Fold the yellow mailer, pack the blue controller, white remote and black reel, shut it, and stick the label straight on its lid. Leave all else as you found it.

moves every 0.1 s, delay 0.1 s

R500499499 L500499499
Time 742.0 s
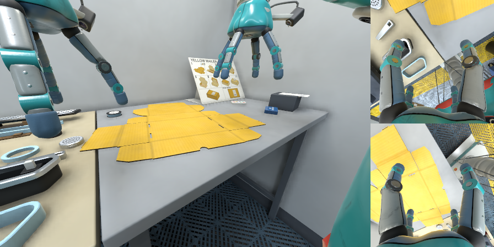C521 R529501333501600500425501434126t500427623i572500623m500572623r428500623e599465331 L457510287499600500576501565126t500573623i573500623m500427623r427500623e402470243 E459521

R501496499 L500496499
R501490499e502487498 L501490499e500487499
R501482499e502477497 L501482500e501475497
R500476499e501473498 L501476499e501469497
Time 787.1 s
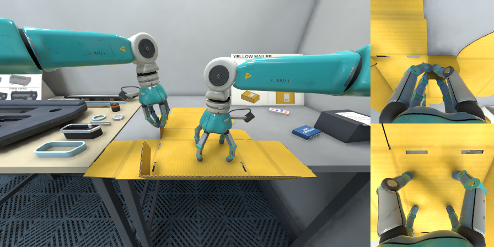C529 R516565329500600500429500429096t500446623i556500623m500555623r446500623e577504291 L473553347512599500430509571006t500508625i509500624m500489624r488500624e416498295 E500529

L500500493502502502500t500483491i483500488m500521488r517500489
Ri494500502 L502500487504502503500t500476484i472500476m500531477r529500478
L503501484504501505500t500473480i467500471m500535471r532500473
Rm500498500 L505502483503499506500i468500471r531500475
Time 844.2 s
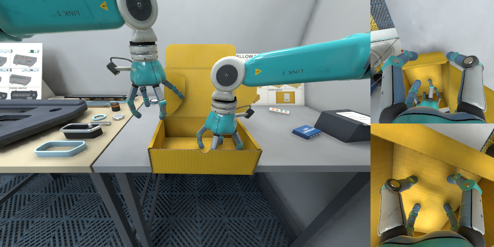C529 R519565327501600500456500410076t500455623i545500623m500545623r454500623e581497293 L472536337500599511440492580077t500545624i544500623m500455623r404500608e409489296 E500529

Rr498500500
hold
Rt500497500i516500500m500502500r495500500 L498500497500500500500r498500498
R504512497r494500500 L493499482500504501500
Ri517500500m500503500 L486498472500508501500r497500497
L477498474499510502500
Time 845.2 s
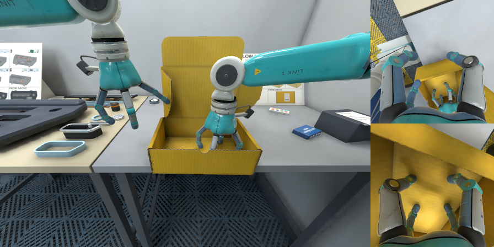C529 R519565327501600500456500410080t500453623i546500623m500546623r452500623e581497293 L457536325500599511455490589077t500545624i544500623m500455623r402500607e391489290 E500529

R509475507500504501500 L483500476499494500500
R506458500501507501500i499500499m500500499r501500499 L495499481499495500500
R503454489501510500500i491500500r503500499 L499499488499496500500
R503458486500511500500i488500501m500498500r504500500 L501499493499496500500
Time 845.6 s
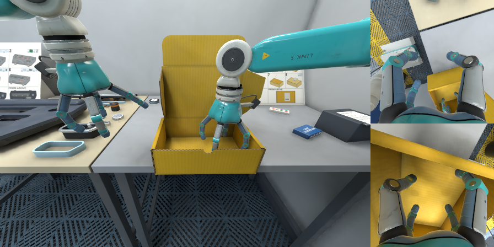C529 R521555327500600500451500413084t500453623i562500623m500550623r449500624e584492293 L448536316500599510450491586077t500545624i544500623m500455623r402500607e380488284 E500529

R507466488500510500500i490500500r502500500 L505500494499497500500
R514477491500508500500 L511500494499496500500
R523486491500508500500 L517500492498495499500
R538491490499511500500 L526501490497492499500
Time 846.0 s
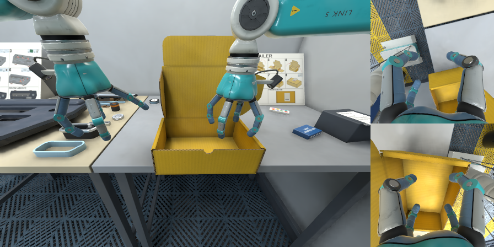C529 R526541322500600501438500422082t500452623i549500623m500548623r452500623e594484292 L451536313500600509444493583077t500545624i544500623m500455623r402500607e384490285 E500529

R543493490499511500500 L528501489497491500500
R528495493500507500500 L518500493498495500500
R508497497500502500500
hold
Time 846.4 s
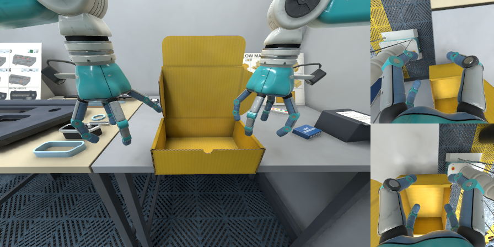C529 R539538319500600500428500431082t500452623i548500623m500548623r452500623e604483287 L459537310500600505437496577077t500545624i544500623m500455623r402500607e390492289 E500529

hold
hold
hold
R500498498 L499499498
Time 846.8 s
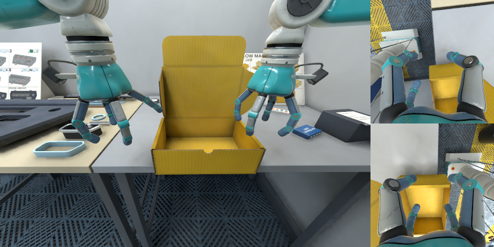C529 R539538319500600500428500430082t500452623i548500623m500548623r452500623e604483287 L459537310500600505437496577077t500545624i544500623m500455623r402500607e390492289 E500529

L499499498
hold
hold
R513498500501498500500 L526501502499497500500t500506499i498500500m500502500r508500506
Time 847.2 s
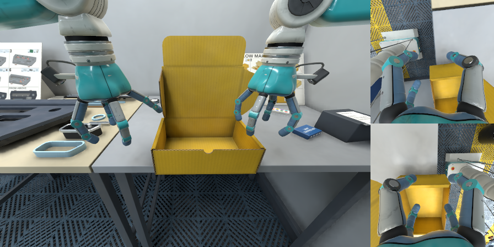C529 R539538319500600500428500430082t500452623i548500623m500548623r452500623e604483287 L459537310500600505437496578077t500545624i544500623m500455623r402500607e390492288 E500529

R527498501502495500500 L553504505497494500500t500501499i496500500m500504500r535500516
R534498503502494500500 L566505507497493500500t500498499m500504500r536500515
R533498503501494500500 L562507509497494500500t500496500r529500509
R531496502501493500500 L552511515498496499500r519500503
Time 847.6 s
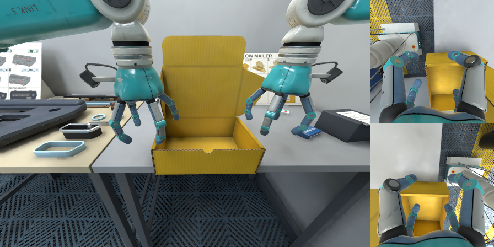C529 R550538320500600502433502426082t500452623i548500623m500548623r452500623e613481281 L480539312500600501431499572074t500546623i541500623m500458623r433500621e414494296 E500529

R531497502502493500500 L542515519r515500501
R532497503502494500500 L526519516500499500500t500497500r513500500
R532497505502494499500 L512523510t500496500r512500500
R530497508502494499500 L503530505t500498500i496500500m500504500r503500500
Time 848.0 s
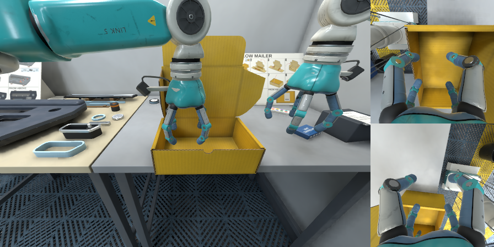C529 R562537321499600504440503420082t500452623i548500623m500548623r452500623e619479275 L495546319499600499429500570071t500544623i541500623m500459623r449500623e427495296 E500529

R529497511503494500500 L501534503t500492499i487500498m500513498r511500500
R529497513503494500500 L501535502t500499500i499500500m500501500r502500500
R528497514503494499500 L500532501i504500500m500496500r504500500
R527497515502495499500 L499524500i507500501m500493501
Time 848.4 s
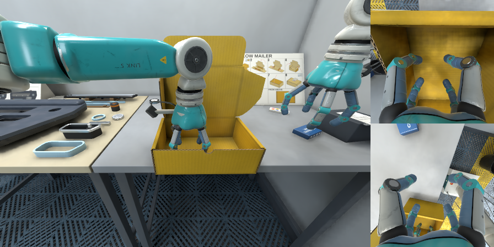C529 R575536326499600508448506415082t500452623i548500623m500548623r452500623e625477269 L496560321500600499429500570058t500538622i534500622m500466622r458500623e430501294 E500529

R525496515502495500500 L500514499
R516498510502497500500
L499509499t500502500i503500501
Lt500502501
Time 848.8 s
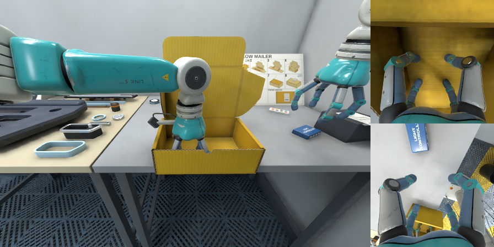C529 R585535332499599510454509412082t500452623i548500623m500548623r452500623e627476268 L496565322500600500429500570066t500540623i539500622m500460623r459500623e431504293 E500529

R500499500
Li504500502m500498501
Lr500500501
R500499501 Lt500503501
R500499502 Li505500502
Lm500497501
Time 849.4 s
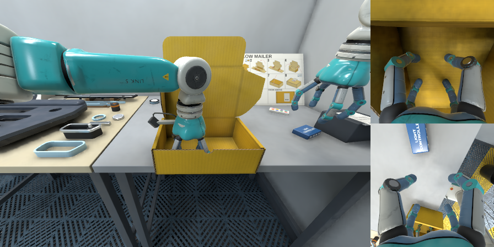C529 R585536332500599511454509412082t500452623i548500623m500548623r452500623e627476267 L496565322500600500429499570066t500540623i539500622m500460623r459500623e431504293 E500529

hold
Li506500502r500500501
Lt500504501
Rt500503500i497500500m500497500r491500500 Lm500496501
Rr486500498 Li507500502
Ri497500500r485500498
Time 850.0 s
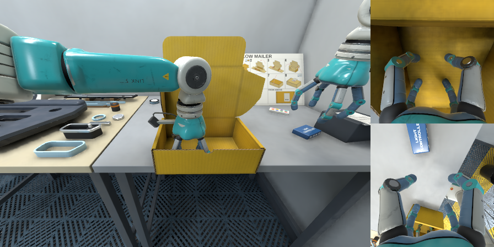C529 R585535332500599511454509412081t500453623i548500623m500547623r450500623e626476268 L497565322500600500429500570067t500540623i539500623m500460623r460500623e431503293 E500529

Rr485500497
Rr485500496 Li507500502
Rr485500495
Rr486500494 Lt500504500i508500502r499500501
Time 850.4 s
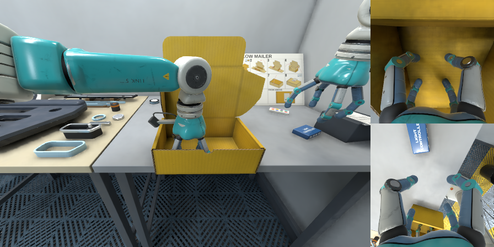C529 R585535332500599511454509412077t500455623i545500623m500545623r432500621e626476268 L497565322500600500429500570067t500540623i540500623m500460623r460500623e431503293 E500529

Rr489500495
Rr492500496 Lr498500501
Rr494500497
Rr495500498 Lt500501500m500497500
